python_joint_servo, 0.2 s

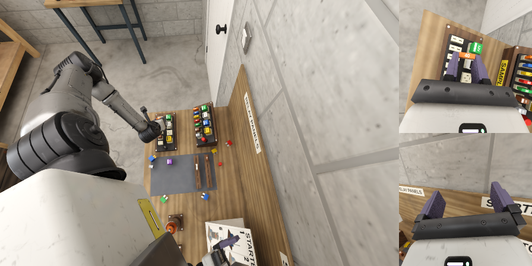R joints -59 -1 -19 135 12 39 138, 196 -156 393, 92 -11 38, -19 -97 17, 94. L joints 11 71 -85 111 -13 -75 -18, 217 486 108, 40 55 -73, 90 -39 20, 28. Torso joints 586. Base. Head 56 69. Camera 191 47 906, 20 30 -93, 83 -56 0
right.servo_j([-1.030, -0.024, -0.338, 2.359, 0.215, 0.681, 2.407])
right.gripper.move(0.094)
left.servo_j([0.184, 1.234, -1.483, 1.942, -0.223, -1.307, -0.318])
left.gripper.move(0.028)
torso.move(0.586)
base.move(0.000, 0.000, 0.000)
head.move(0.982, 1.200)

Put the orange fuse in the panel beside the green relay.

right.servo_j([-1.031, -0.023, -0.337, 2.360, 0.215, 0.681, 2.408])
left.servo_j([0.223, 1.223, -1.493, 1.833, -0.146, -1.266, -0.496])
left.gripper.move(0.022)
head.move(0.980, 1.200)
